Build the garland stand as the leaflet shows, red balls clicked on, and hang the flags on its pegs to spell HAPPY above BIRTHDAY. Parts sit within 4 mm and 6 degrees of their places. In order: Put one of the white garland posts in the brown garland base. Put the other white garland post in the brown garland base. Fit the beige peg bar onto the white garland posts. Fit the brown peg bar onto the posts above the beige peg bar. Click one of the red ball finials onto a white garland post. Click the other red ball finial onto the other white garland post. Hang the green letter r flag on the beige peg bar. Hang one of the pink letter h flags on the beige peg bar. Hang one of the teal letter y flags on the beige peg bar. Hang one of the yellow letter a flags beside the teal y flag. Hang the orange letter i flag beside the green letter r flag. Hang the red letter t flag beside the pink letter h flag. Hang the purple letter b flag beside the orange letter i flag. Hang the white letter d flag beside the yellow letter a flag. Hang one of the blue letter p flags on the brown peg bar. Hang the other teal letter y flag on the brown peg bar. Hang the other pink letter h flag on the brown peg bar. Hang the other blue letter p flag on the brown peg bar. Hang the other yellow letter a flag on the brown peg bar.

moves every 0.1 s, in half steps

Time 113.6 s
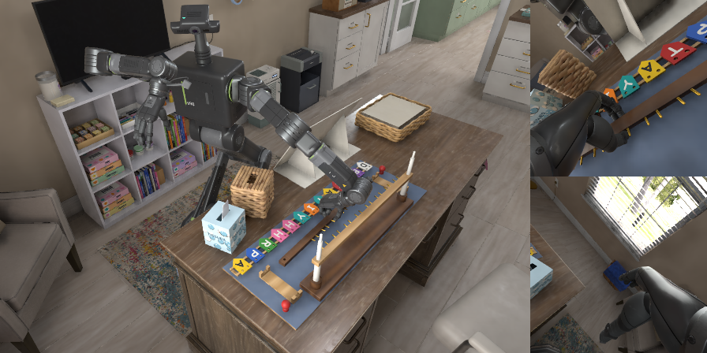C537 R409668528500600501456500410096t515488623i521606624m504606625r487607622l472604602e349628588 L562754516500600500575500433025t515473624i524432625m507434626r490459565l479461560e523667530

Lt500499501m500499500
Lt501491498i499507499m499507498r500500499l500500499
Lt502479493i499512497m499513496r500500497l501500497
Lt503471488i498516495m499516493
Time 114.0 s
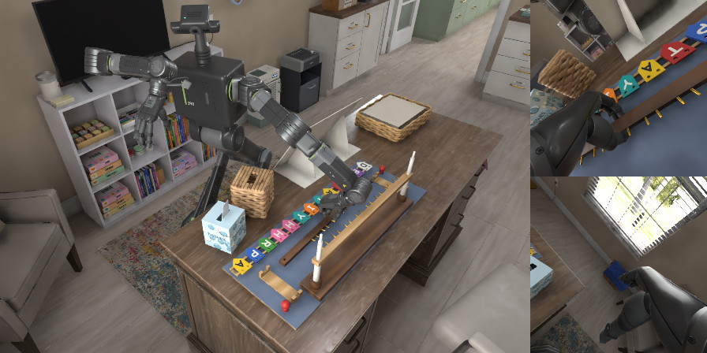C537 R409669528500600501456500410096t515488623i521606624m504606625r487607622l472604602e349628588 L562754516500600500575500433021t515471624i524435625m506435625r490459563l479461558e523667530

L499488501i498514495r500500497l501499497
L499468501t503471488i498515495m499517493r500500497l501500497
L497440503l500500498
L495410506500498500500r500500497l500500498
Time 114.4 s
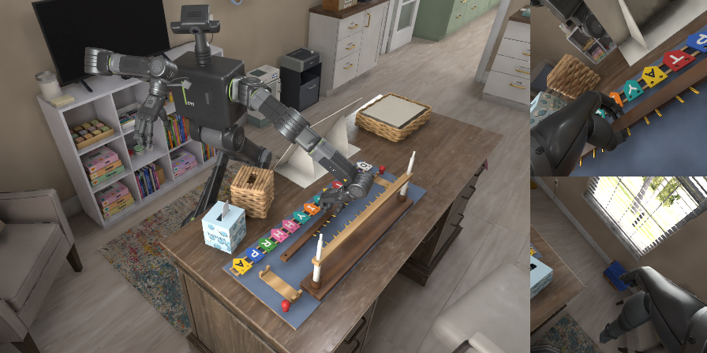C537 R409669528500600501456500410096t515488623i521606624m504606625r487607622l472604602e349628588 L562746516500600500575500433020t515471624i524435625m505436625r490460560l479461555e522661529

L490388507500496500500
L488376508500494500500r500499497l500499498
L486376509500494500500
L485372511501492501500
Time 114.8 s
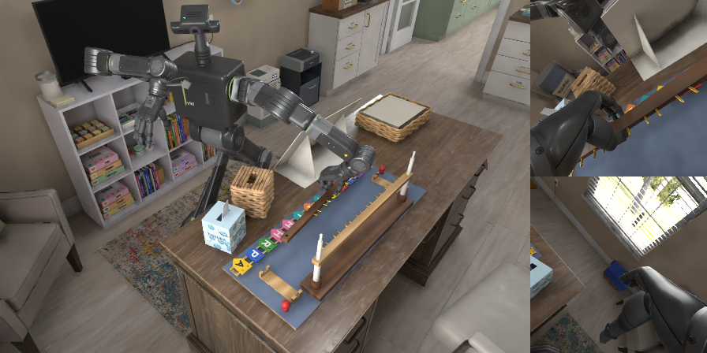C537 R409669528500600501456500410096t515488623i521606624m504606625r487607622l472604602e349628588 L559720517500600499577499437020t515471624i524435625m505436625r490459557l478460553e515644530

L485372511503492500500r500499499l500499498
L486372509501492499500e480426525
L488378508500480500500e496424537
L492392503500462500500r499499499l500499500e522424553
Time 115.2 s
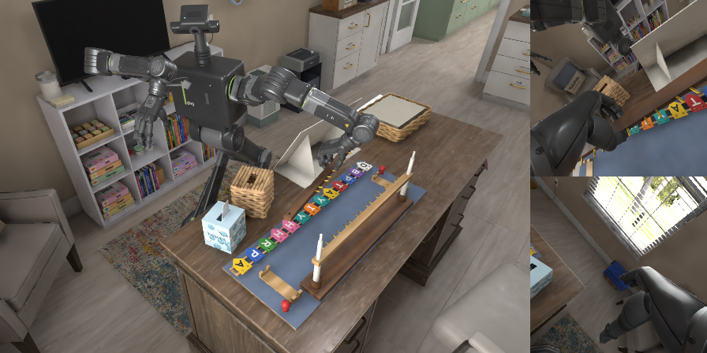C537 R409668528500600501456500410096t515488623i521606624m504606625r487607622l472604602e349628588 L557693519500600499584499446020t515471624i524436625m505436625r490458556l478459551e511628535

L496410499501448501500e537430564
L500432497501442501500e538448557
L501452496500440500500e521466539
L501464493500440500500
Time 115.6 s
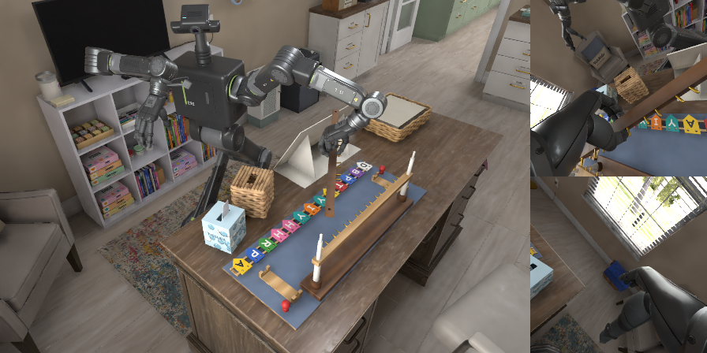C537 R409668528500600501456500410096t515488623i521606624m504606625r487607622l472604602e350628588 L557681518500600500598500480020t515471624i524436625m505436625r490457556l478458551e517616545

L500470492500440500500
L501478493500440500500
L501486496500440500500
L503492497500440500500t502471489
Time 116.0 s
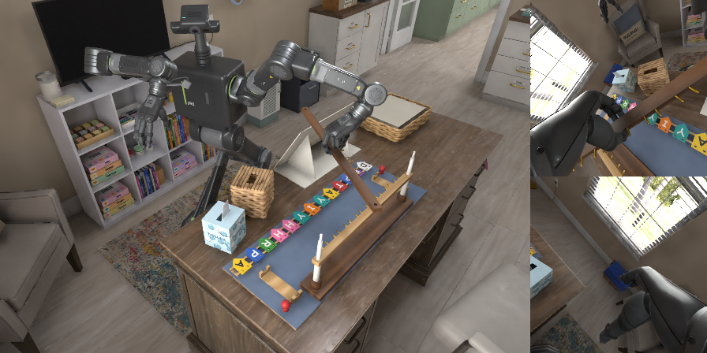C537 R409668528500600501456500410096t515488623i521606624m504606625r487607622l472604602e349628588 L558676516500600501597500524020t515471624i524436625m505436625r490457556l478458551e515613548

L504494498499440499500
L504498498499440499500e479480511
L503500497499440499500
L504500496500440500500e467492491
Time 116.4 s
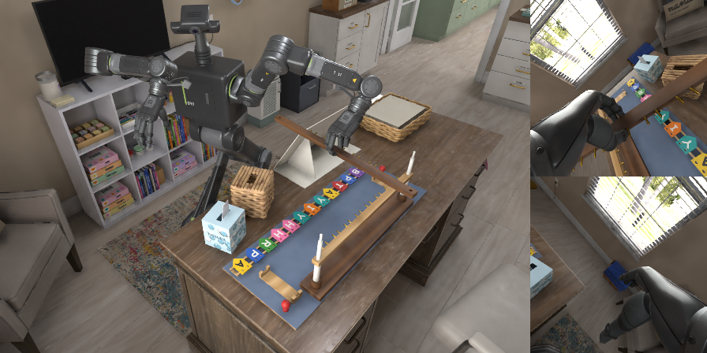C537 R409668528500600501456500410096t515488623i521606624m504606625r487607622l472604602e349628588 L559675515500600500573500568020t515471624i524436625m505436625r490457556l478458551e510609549

L504500496500440500500
L505502494500440500500
L505502494500440500500
L508502494500440497500
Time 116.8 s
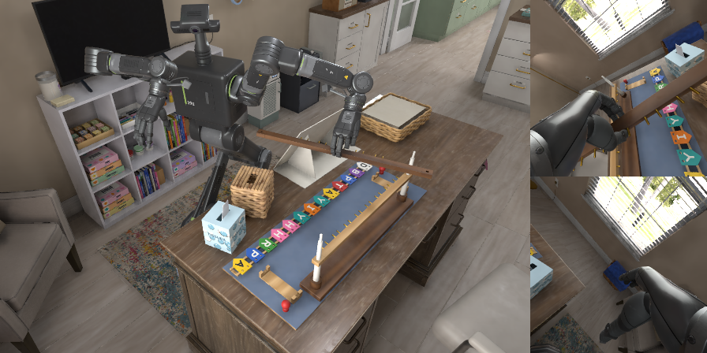C537 R409669528500600501456500410096t515488623i521606624m504606625r487607622l472604602e349628588 L561675513499600500537500593020t515471624i524436625m505436625r490457556l478458551e502609546

L510502493500440497500
L510504493500440500500
L509506490500440500500
L511506488500440500500
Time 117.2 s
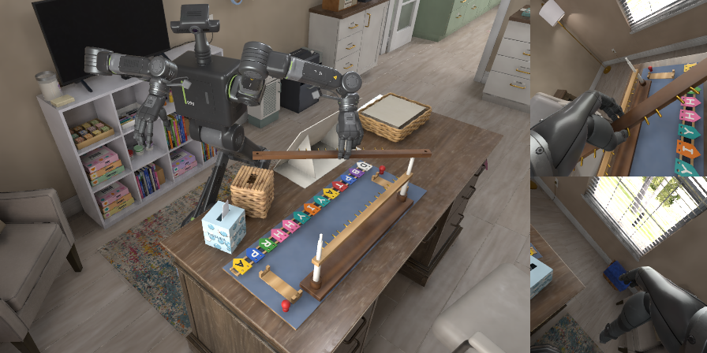C537 R409668528500600501456500410096t515488623i521606624m504606625r487607622l472604602e350628588 L563677511499600500494500600020t515471624i524436625m505436625r490457556l478458551e493611542

L514506488501440499500
L515508487500440497500
L522512479499440499500
L533516468500440500500
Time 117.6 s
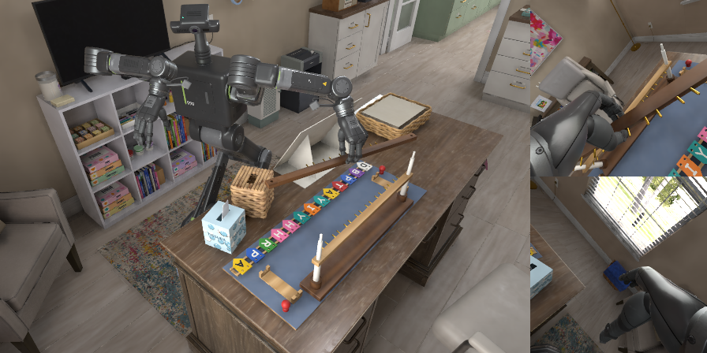C537 R409668528500600501456500410096t515488623i521606624m504606625r487607622l472604602e350628588 L567679506499600500451500587020t515471624i524436625m505436625r490457556l478458551e484618536

L550520451500448500500
L568526432500460500500t501471488i498515495
L574530429500474500500
L564530439499484499500
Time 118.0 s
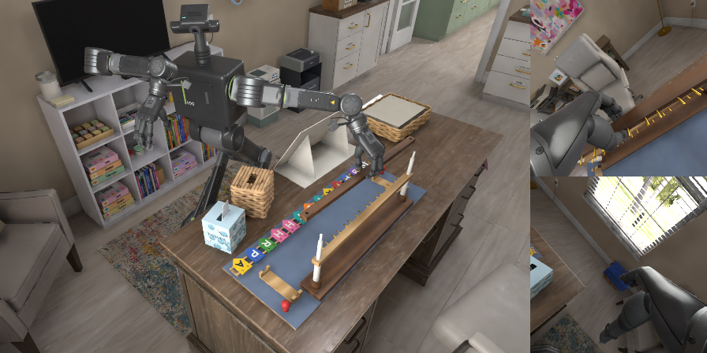C537 R409669528500600501456500410096t515488623i521606624m504606625r487607622l472604602e350628588 L579683494499600501431499573020t514471624i524436625m505436625r490457556l478458551e490631529

L545526457499490499500
L526520475
L512512490
L504506498499500499500
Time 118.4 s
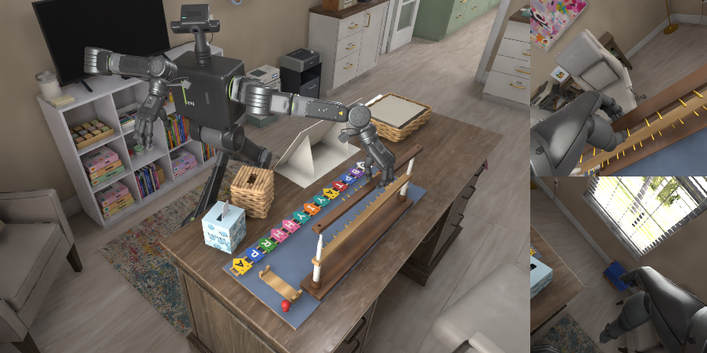C537 R409668528500600500456500410096t515488623i521606624m504606625r487607622l472604602e349628589 L587688487499600500428499569020t513471624i523436625m505436625r490457556l478458551e497637527

hold
L499500504
hold
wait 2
Lt504471489m501517492
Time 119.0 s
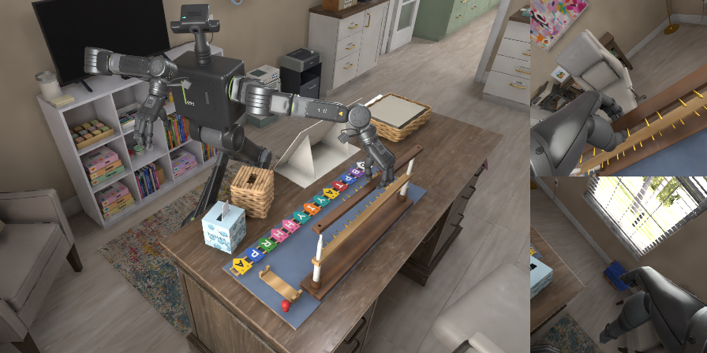C537 R409669528500600501456500410096t515488623i521606624m504606625r487607622l472604602e349628588 L587688487500600500428500569020t513471624i523437625m505436625r490457556l478458551e497637527

L499498504
hold
hold
hold
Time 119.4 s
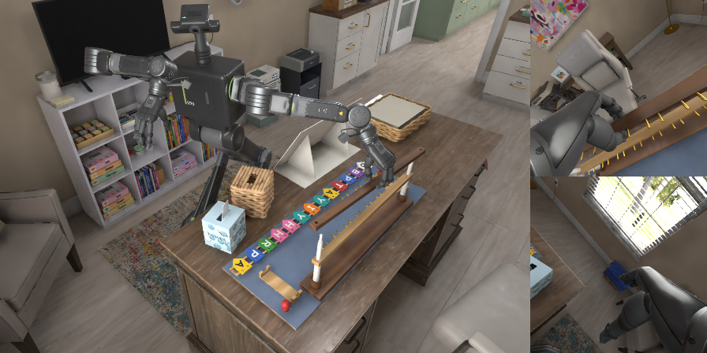C537 R409669528500600501456500410096t515488623i521606624m504606625r487607622l472604602e349628588 L587688487500600500428500569020t514471624i524437625m508436625r490457556l478458551e497637527

Lm498514494l502502502
hold
hold
Ll501502502
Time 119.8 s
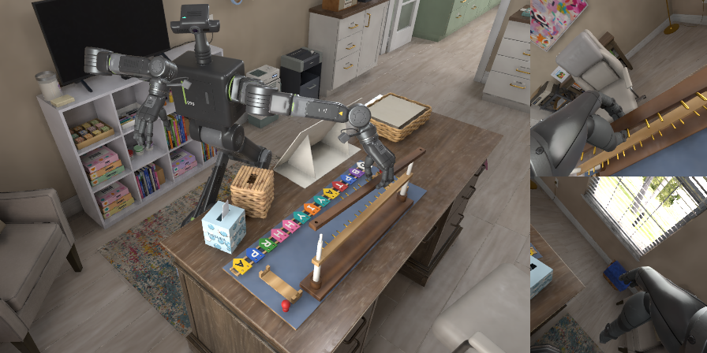C537 R409669528500600501456500410096t515488623i521606624m504606625r487607622l472604602e349628588 L587688487500600500428500569020t514471624i524437625m508436625r490457556l479460553e497637527

Lm498514494
hold
hold
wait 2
L497498503501496499500
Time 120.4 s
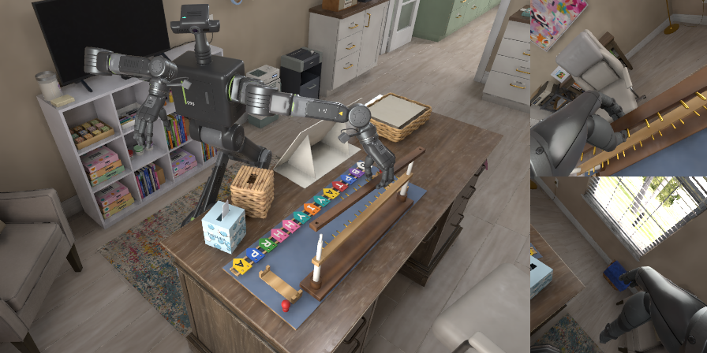C537 R409669528500600501456500410096t515488623i521606624m504606625r487607622l472604602e349628588 L587688487500600500428500569020t514471624i524437625m508436625r490457556l479462554e497637527

L497498503501490499500
L499498501500490497500
L499500501500492497500
hold
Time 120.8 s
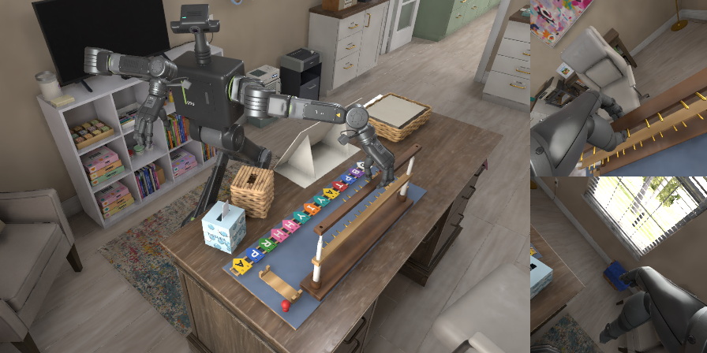C537 R409669528500600501456500410096t515488623i521606624m504606625r487607622l472604602e349628588 L587688487501600501424500565020t514471624i524437625m508436625r490457556l479462554e495638526

hold
hold
hold
L496500504499498501500
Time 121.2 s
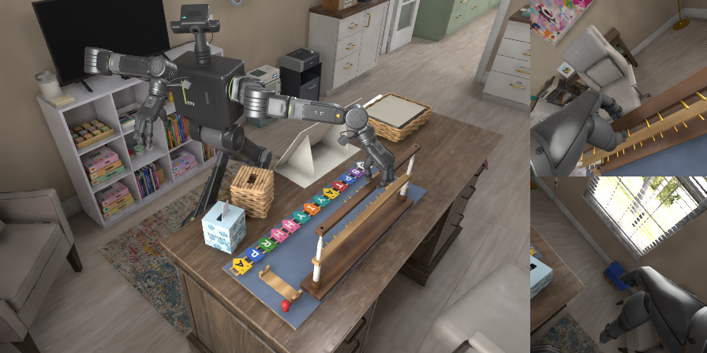C537 R409669528500600501456500410096t515488623i521606624m504606625r487607622l472604602e349628588 L587688487501600501423500564020t514471624i524437625m508436625r490457556l479462554e495639526

L495504506497498503500
L495508506
L499508504
L503506500
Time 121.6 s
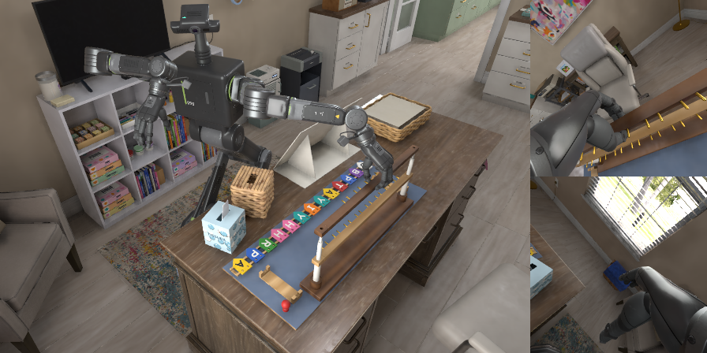C537 R409669528500600501456500410096t515488623i521606624m504606625r487607622l472604602e349628588 L586690487500600500423500564020t514471624i524437625m508436625r490457556l479462554e495639526

L506504497
L507502495
L504504498
L500506503
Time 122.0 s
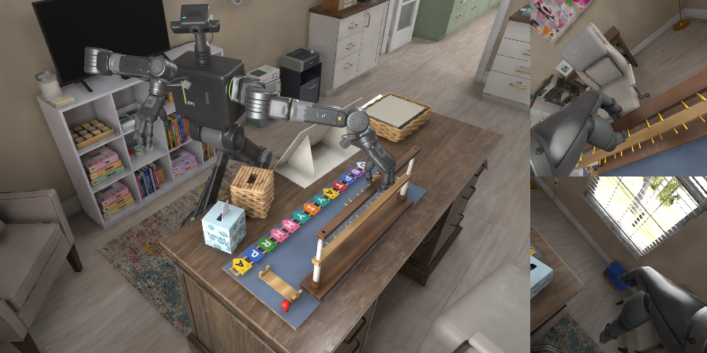C537 R409669528500600501456500410096t515488623i521606624m504606625r487607622l472604602e349628588 L588691486500600500423500564020t514471624i524437625m508436625r490457556l479462554e496640526

L496508504
L496512504
L500500503
hold
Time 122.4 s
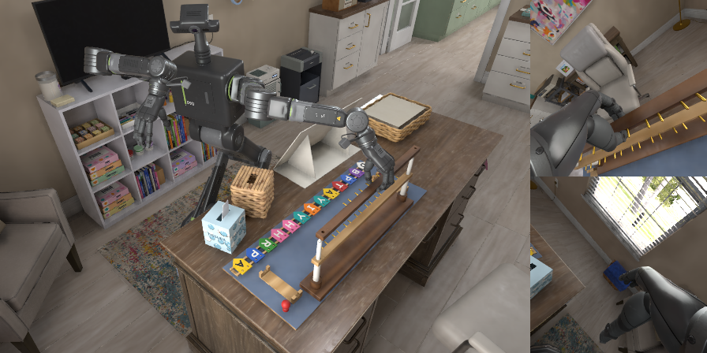C537 R408668528500600500456500410096t515488623i521606624m504606625r487607622l472604602e349628588 L587691486500600500423500564020t514471624i524437625m508436625r490457556l479462554e496640526

L501500501
hold
hold
hold
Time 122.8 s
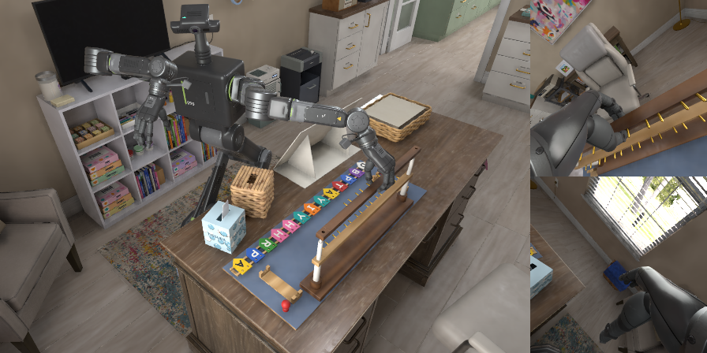C537 R409669528500600501456500410096t515488623i521606624m504606625r487607622l472604602e349628588 L587691486500600500423500564020t514471624i524437625m508436625r490457556l479462554e496640526

L496494504
L495488506500500497500
L495484506
L493486505501500499500
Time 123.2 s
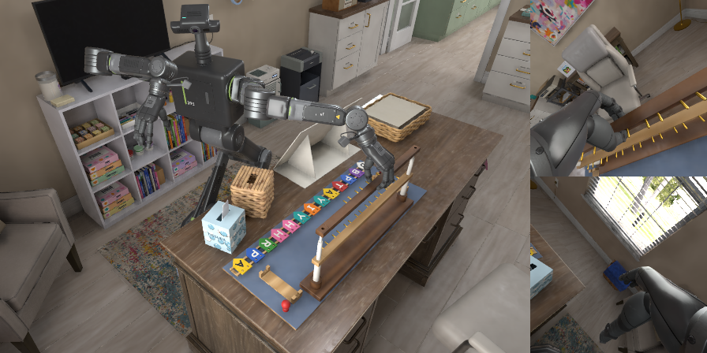C537 R409669528500600501456500410096t515488623i521606624m504606625r487607622l472604602e349628588 L587689486501600500423501564020t514471624i524437625m508436625r490457556l479462554e495639526

L496490504
L497496503
hold
hold
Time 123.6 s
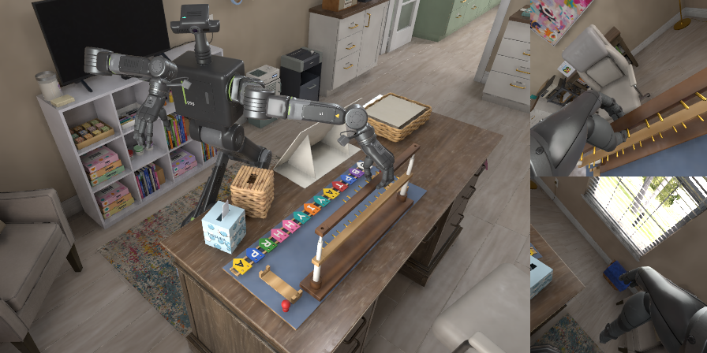C537 R409669528500600501456500410096t515488623i521606624m504606625r487607622l472604602e349628588 L587688486501600501423500564020t514471624i524437625m508436625r490457556l479462554e495639526

hold
hold
L497500506497500500500
L496504507494500503500
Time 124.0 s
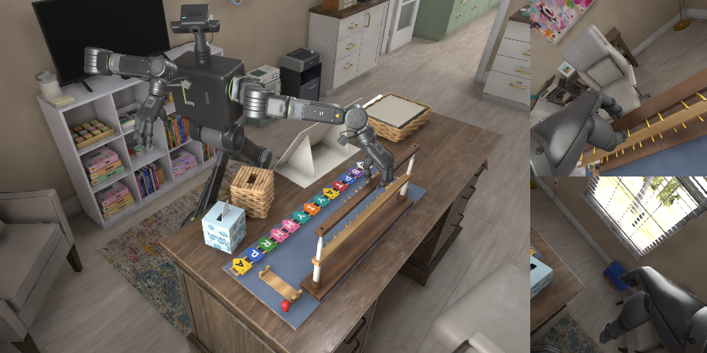C537 R409669528500600501456500410096t515488623i521606624m504606625r487607622l472604602e349628588 L586688487501600500423501564020t514471624i524437625m508436625r490457556l479462554e494639526

L496508507
L497510506
L501508501
L504504498
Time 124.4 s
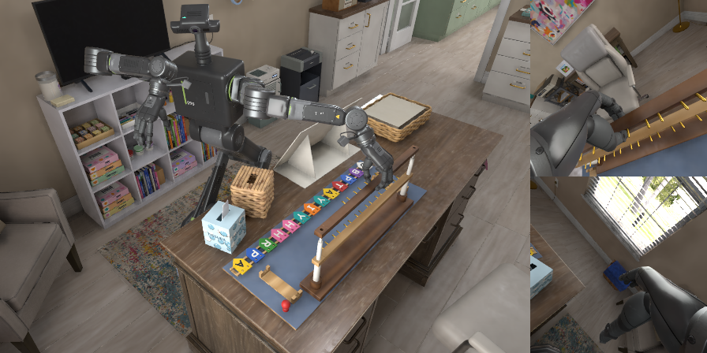C537 R409669528500600501456500410096t515488623i521606624m504606625r487607622l472604602e349628588 L586690487500600499423501564020t514471624i524437625m508436625r490457556l479462554e495639526

L506502497
L506502497
L503506500
L499508504
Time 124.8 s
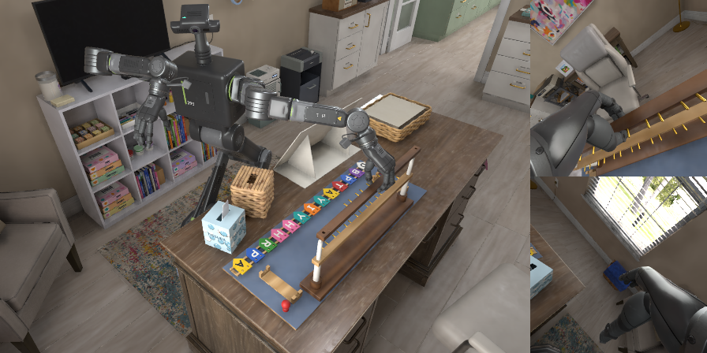C537 R409669528500600501456500410096t515488623i521606624m504606625r487607622l472604602e349628588 L588691486500600499423501564020t514471624i524437625m508436625r490457556l479462554e496640526

L496510504
L500500503
hold
L501500501
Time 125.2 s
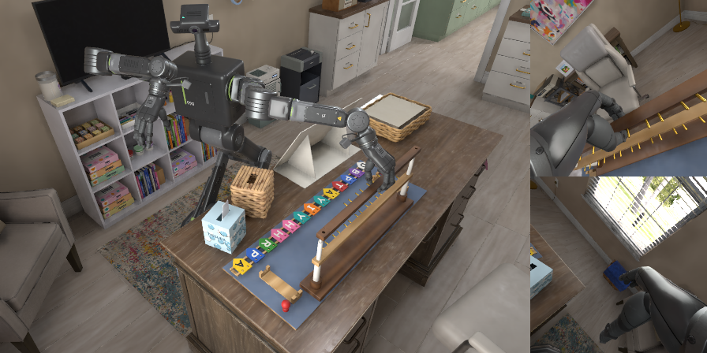C537 R409669528500600501456500410096t515488623i521606624m504606625r487607622l472604602e350628588 L588691486500600499423501564020t514471624i524437625m508436625r490457556l479462554e496640526

hold
hold
hold
L496494504
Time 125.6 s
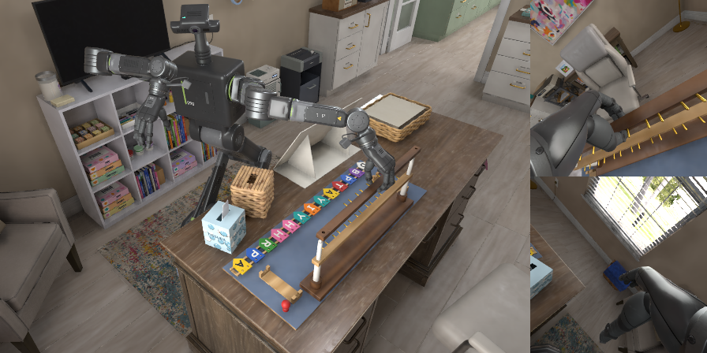C537 R409669528500600501456500410096t515488623i521606624m504606625r487607622l472604602e349628588 L587691486500600499423501564020t514471624i524437625m508436625r490457556l479462554e496640526

L495488506501500499500
L493484507
L493486507
L496490504
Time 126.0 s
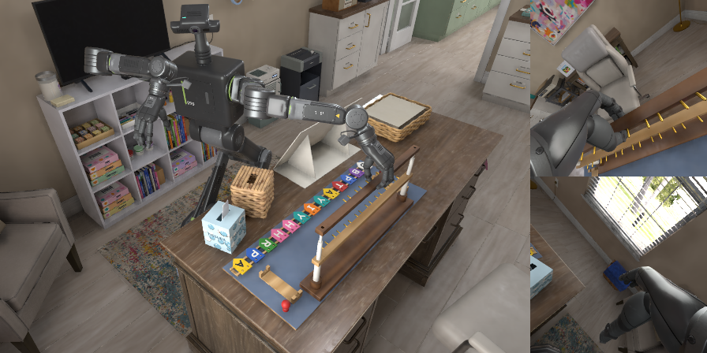C537 R409669528500600501456500410096t515488623i521606624m504606625r487607622l472604602e349628588 L587689486500600499423501564020t514471624i524437625m508436625r490457556l479462554e495639526

hold
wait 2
L499500504
hold
L496500504
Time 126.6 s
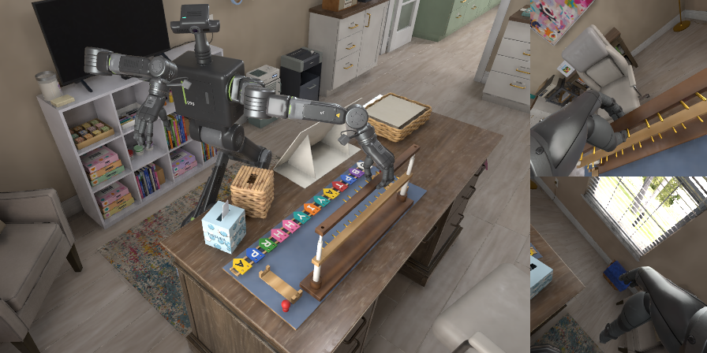C537 R409669528500600501456500410096t515488623i521606624m504606625r487607622l472604602e349628588 L587688486500600499423501564020t514471624i524437625m508436625r490457556l479462554e495638526

L493504505499502501500
L493508505
L496508504
L501506501
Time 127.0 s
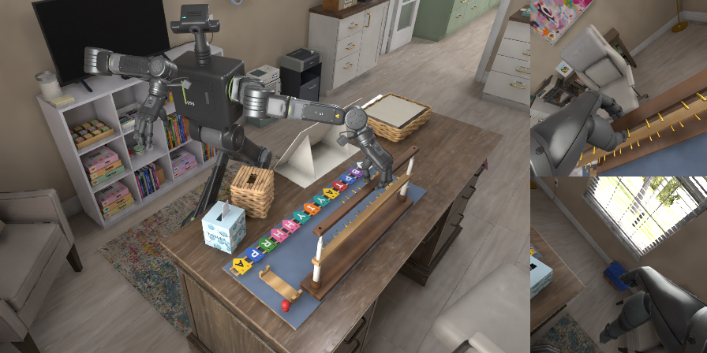C537 R409669528500600501456500410096t515488623i521606624m504606625r487607622l472604602e349628588 L586690487500600499423500564020t514471624i524437625m508436625r490457556l479462554e494638526

L504504498
L506504497
L506504497
L503506500
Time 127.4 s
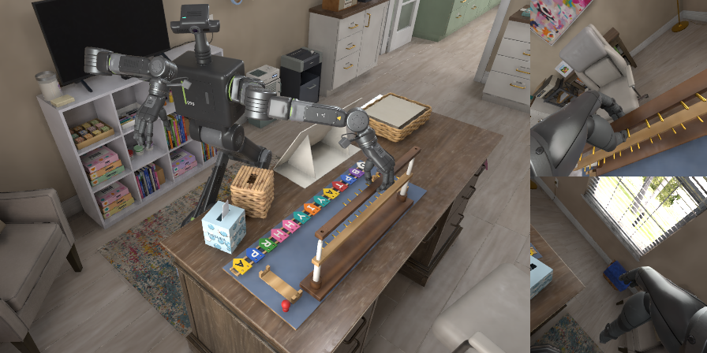C537 R409669528500600501456500410096t515488623i521606624m504606625r487607622l472604602e349628588 L587691485500600499423500564020t514471624i524437625m508436625r490457556l479462554e496639526

L499508504
L496510504
L500498503
L501498501
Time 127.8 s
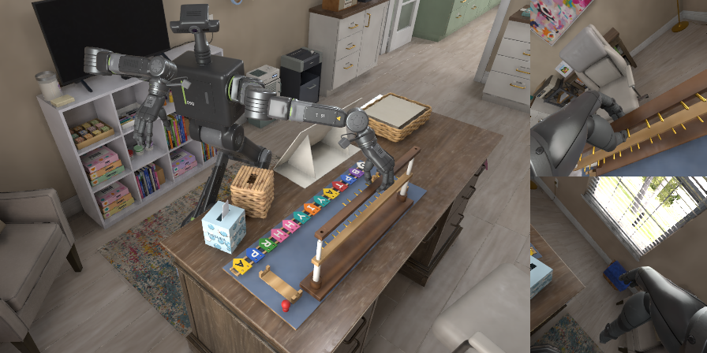C537 R408669528500600501456500410096t515488623i521606624m504606625r487607622l472604602e349628588 L587691486500600499423500564020t514471624i524437625m508436625r490457556l479462554e496640526

L501500501
hold
hold
hold
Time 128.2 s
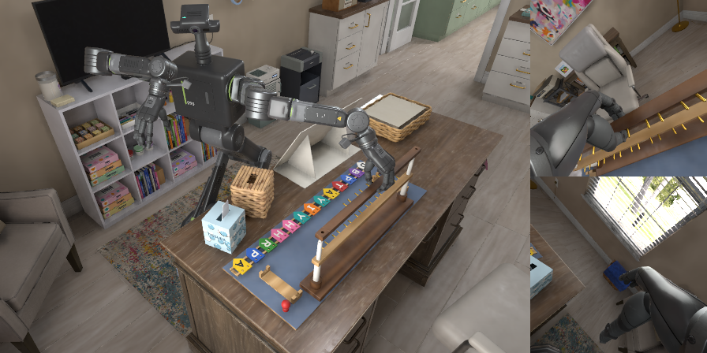C537 R409669528500600501456500410096t515488623i521606624m504606625r487607622l472604602e349628588 L587691485500600499423500564020t514471624i524437625m508436625r490457556l479462554e496640526

L497494506
L496486507501498499500
L495484509
L495486506
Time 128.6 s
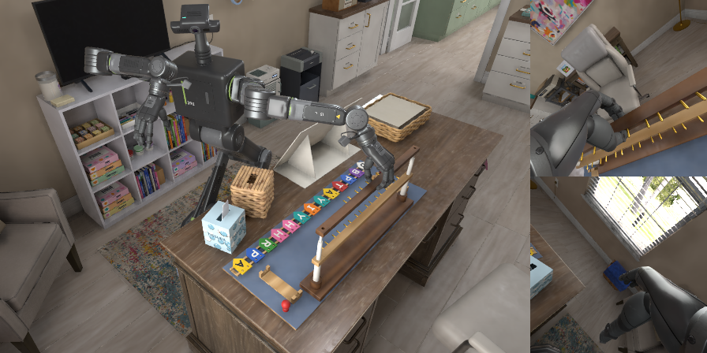C537 R409669528500600501456500410096t515488623i521606624m504606625r487607622l472604602e349628588 L587689486500600500423500563020t514471624i524437625m508436625r490457556l479462554e495639526

L496492504
L499496504
hold
hold
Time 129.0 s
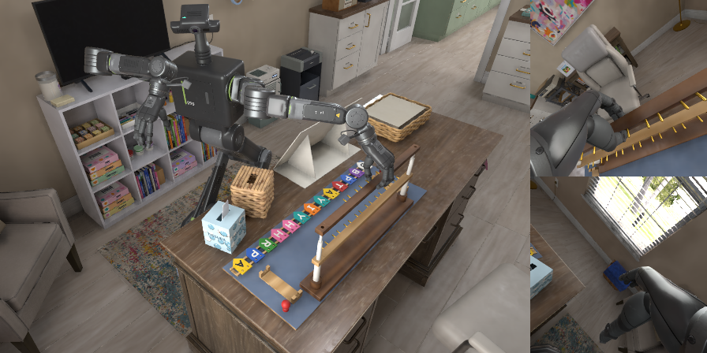C537 R409669528500600501456500410096t515488623i521606624m504606625r487607622l472604602e349628588 L587688486500600500423500563020t514471624i524437625m508436625r490457556l479462554e495639526

hold
L497502506499500501500
L496504510
L498506509499500501500
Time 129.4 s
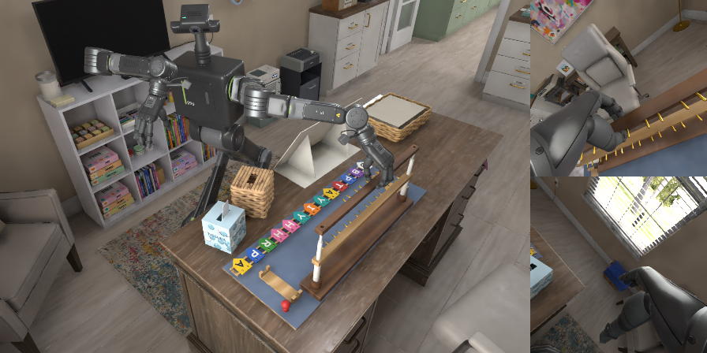C537 R409669528500600501456500410096t515488623i521606624m504606625r487607622l472604602e349628588 L586689487499600499423500563020t514471624i524437625m508436625r490457556l479462554e495638526

L499508504
L501508501
L504506498
L506502497
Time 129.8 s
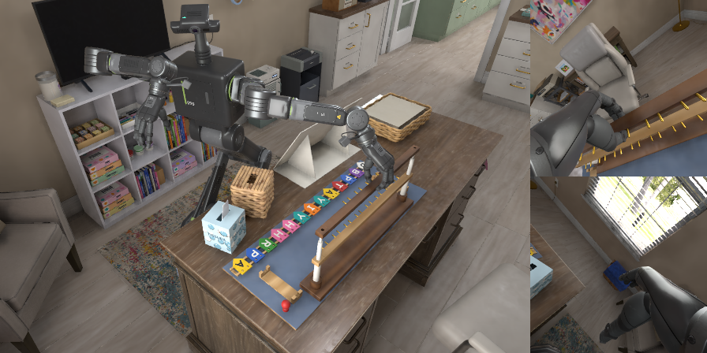C537 R409669528500600501456500410096t515488623i521606624m504606625r487607622l472604602e349628588 L587690487499600499423500564020t514471624i524437625m508436625r490457556l479462554e496639526

L506502497
L503506500
L497508503
L496510504
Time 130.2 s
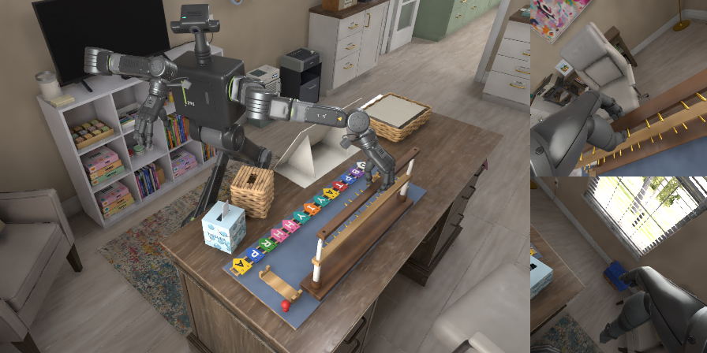C537 R409669528500600501456500410096t515488623i521606624m504606625r487607622l472604602e349628588 L588692486499600499423500563020t514471624i524437625m508436625r490457556l479462554e496640526

L496510504
L496510507
L495506509
L492504509
